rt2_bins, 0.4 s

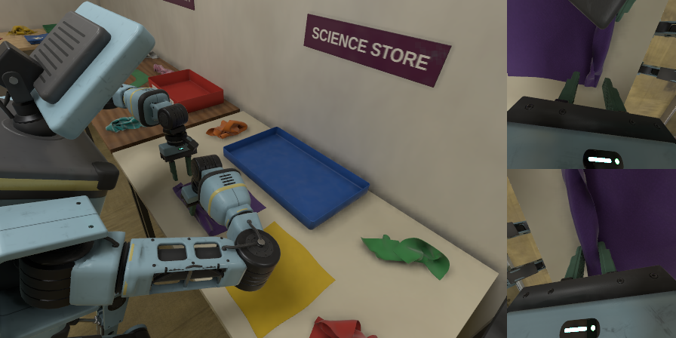R 427 -35 25, -9 27 -96, 99 -7 -11, 25. L 450 85 88, -8 -15 -99, -99 8 6, 42. Base. Camera 125 -643 714, 53 58 -62, 75 -66 2

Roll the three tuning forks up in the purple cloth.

0 130 128 132 130 156 128 211 115 113 129 113 85 127 158 128 128 128
